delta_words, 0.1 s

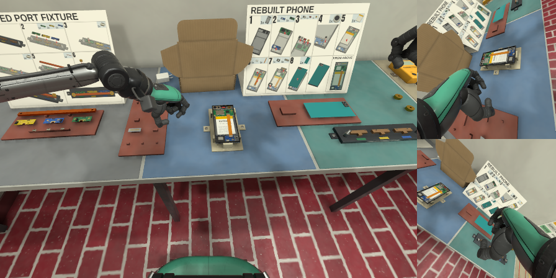R 358 205 294, 0 100 -1, -17 1 98, 24, tips 17 20 106, 16 73 108, 6 44 74, -10 40 66, -21 39 59. L -104 406 374, -2 100 -2, -76 -3 -65, 14, tips 17 -25 106, 17 -66 107, 7 -43 73, -10 -40 65, -21 -39 59. Base. Head 0 45. Camera 495, 0 80 60, 100 0 0

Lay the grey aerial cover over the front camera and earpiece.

R right 0 close 1t500500500i500501500m500500500r500500500l500500500 L left 40 down 1 away 6 ccw 13 close 2t501498501i500499501m500500501r500500501l500500501 B500500500 E500499
